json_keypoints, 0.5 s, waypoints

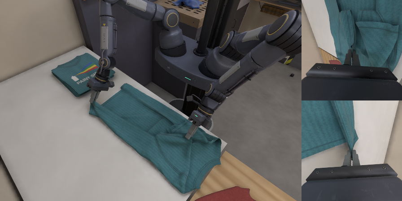R 604 -252 42, 62 0 -79, 79 0 62, 4. L 442 260 67, 65 -1 -76, -75 14 -65, 3. Base. Camera 850 405 756, -48 -45 -75, -68 73 0
{"right": {"points": [529.7, -251.7, 136.5, 594.4, -252.0, 34.7, 613.7, -252.0, 49.9]}, "left": {"points": [363.4, 260.8, 157.6, 433.2, 261.7, 59.3, 450.1, 258.5, 73.9]}, "base": [0.0, 0.0, 0.000]}

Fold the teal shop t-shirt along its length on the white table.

{"right": {"points": [514.8, -252.8, 119.6, 588.0, -252.8, 23.6, 607.2, -252.9, 41.9]}, "left": {"points": [340.6, 261.0, 126.9, 417.3, 261.5, 34.1, 431.4, 258.7, 47.9]}, "base": [0.0, 0.1, 0.000]}
